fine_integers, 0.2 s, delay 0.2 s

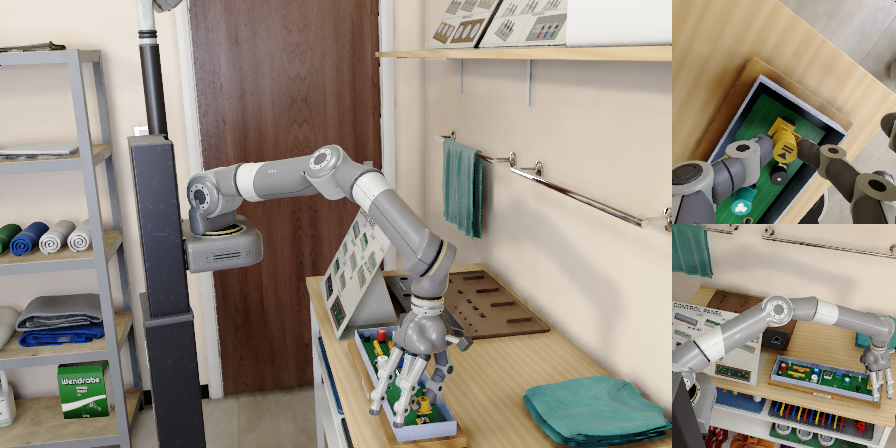R 323 -693 88, -7 -4 -100, -94 -34 8, 18, tips 0 -21 175, 30 95 176, 0 20 178, -30 97 176. Base. Camera -190 -1717 738, 31 92 -26, 94 -33 -4
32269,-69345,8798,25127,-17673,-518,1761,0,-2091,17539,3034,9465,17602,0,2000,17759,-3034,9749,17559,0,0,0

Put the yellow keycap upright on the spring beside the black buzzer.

32336,-69156,7422,24412,-17103,39,295,0,-1018,17132,3034,9455,17604,0,231,17073,-3034,9715,17576,1,-1,4
